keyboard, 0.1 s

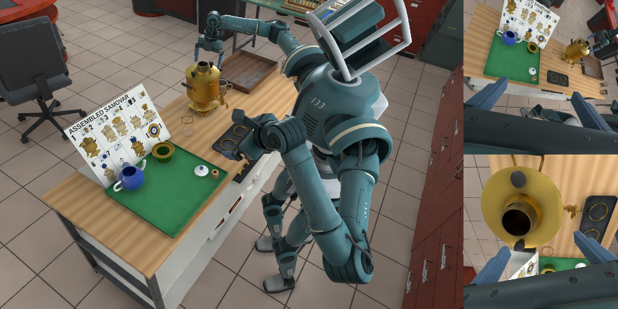R -68 738 1338, -11 99 -6, 94 9 -32, 110. L 61 523 569, -38 66 65, 60 -36 72, 110. Base. Camera 1056, 5 72 69, 100 -7 0

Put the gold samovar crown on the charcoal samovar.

R> a3 f4 s12 q4 j1
